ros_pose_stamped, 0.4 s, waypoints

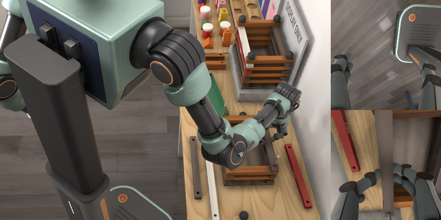R 437 -391 905, -1 2 -100, -65 76 3, 17, tips 0 -16 145, 12 19 146, -12 19 146. L 0 300 677, 0 0 -100, 0 -100 0, 126, tips 0 75 145, 12 -74 147, -12 -74 147. Base. Camera -432 -610 2044, 50 40 -77, 63 -78 1
right_pose: {position: {x: 0.4373, y: -0.3912, z: 0.9045}, orientation: {x: 0.344, y: -0.939, z: -0.013, w: 0.003}}
right_gripper: {position: 0.0174}
right_thumb: {thumb_x: 0.0000, thumb_y: -0.0158, thumb_z: 0.1448}
right_index: {index_x: 0.0115, index_y: 0.0186, index_z: 0.1464}
right_middle: {middle_x: -0.0115, middle_y: 0.0188, middle_z: 0.1461}
left_pose: {position: {x: 0.0000, y: 0.3004, z: 0.6773}, orientation: {x: -1.000, y: 0.000, z: 0.001, w: 0.001}}
left_gripper: {position: 0.1261}
left_thumb: {thumb_x: 0.0000, thumb_y: 0.0751, thumb_z: 0.1454}
left_index: {index_x: 0.0115, index_y: -0.0741, index_z: 0.1465}
left_middle: {middle_x: -0.0115, middle_y: -0.0741, middle_z: 0.1465}
base: {forward: 0.0000, left: 0.0000, turn_left: 0.000}

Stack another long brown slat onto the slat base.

right_pose: {position: {x: 0.4367, y: -0.3916, z: 0.9047}, orientation: {x: 0.344, y: -0.939, z: -0.013, w: 0.004}}
right_gripper: {position: 0.0229}
right_thumb: {thumb_x: 0.0000, thumb_y: -0.0192, thumb_z: 0.1449}
right_index: {index_x: 0.0115, index_y: 0.0216, index_z: 0.1466}
right_middle: {middle_x: -0.0115, middle_y: 0.0218, middle_z: 0.1463}
left_pose: {position: {x: 0.0001, y: 0.3002, z: 0.6773}, orientation: {x: -1.000, y: 0.000, z: 0.001, w: 0.001}}
